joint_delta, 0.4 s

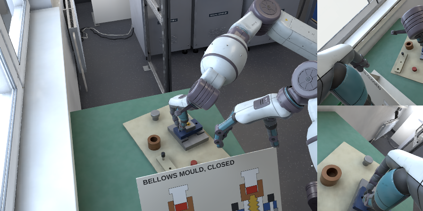R joints 153 18 -114 92 -97 95 -58, 813 -25 98, 0 -1 -100, 61 -80 1, 2, tips 22 42 153, 25 72 155, 9 56 79. L joints 151 64 -70 120 90 -101 55, 602 273 344, 0 0 -100, -100 0 0, 119, tips 21 14 152, 30 -130 154, 6 -130 154. Torso joints 276. Camera 728 901 998, 13 -75 -65, -99 -14 -4

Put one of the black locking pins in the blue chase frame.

R493500497503494496507498t502510498i501491497m500500500
